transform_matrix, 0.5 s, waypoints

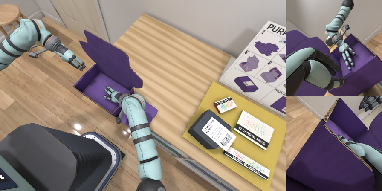R 451 -58 782, -2 13 -99, 24 96 12, 24, tips 47 87 62, 23 120 82, 4 128 86. L 457 138 911, 5 -32 -94, -14 93 -33, 14, tips 13 -26 105, 18 -52 105, 3 -52 105. Base. Camera 328 -293 1440, 32 20 -93, 56 -83 1
right matrix: -0.971 0.237 -0.018 0.451 0.233 0.964 0.132 -0.058 0.048 0.124 -0.991 0.782; gripper: 0.024; thumb: 0.047 0.087 0.062; index: 0.023 0.120 0.082; middle: 0.004 0.128 0.086
left matrix: -0.989 -0.136 0.048 0.457 -0.145 0.935 -0.325 0.138 -0.001 -0.328 -0.945 0.911; gripper: 0.014; thumb: 0.013 -0.026 0.105; index: 0.018 -0.052 0.105; middle: 0.003 -0.052 0.105
base: 0.000 0.000 0.000

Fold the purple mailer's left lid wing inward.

right matrix: -0.973 0.226 -0.037 0.448 0.221 0.970 0.106 -0.058 0.060 0.095 -0.994 0.770; gripper: 0.009; thumb: 0.047 0.088 0.062; middle: 0.009 0.112 0.099
left matrix: -0.943 -0.303 0.137 0.516 -0.332 0.847 -0.415 0.211 0.009 -0.437 -0.899 0.939; gripper: 0.000; thumb: 0.013 -0.036 0.105; index: 0.018 -0.043 0.106; middle: 0.003 -0.043 0.105
